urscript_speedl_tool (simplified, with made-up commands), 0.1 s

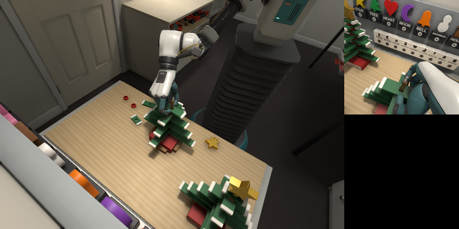R 47 441 387, 35 91 -23, -55 0 -84, 13, tips 17 27 107, 17 65 108, 7 45 62, -10 43 56, -22 42 51. Base. Camera 637, 8 77 64, 99 -11 0

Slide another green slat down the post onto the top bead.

speedl(in_tool([-0.001, -0.009, -0.008, 0.00, 0.00, 0.00]), a=5)
rq_move(255)
set_thumb([0.000, 0.000, 0.000])
set_index([0.000, 0.000, 0.000])
set_middle([0.000, 0.000, 0.000])
set_ring([0.000, 0.000, 0.000])
set_little([0.000, 0.000, 0.000])
set_base([0.000, 0.000, 0.00])
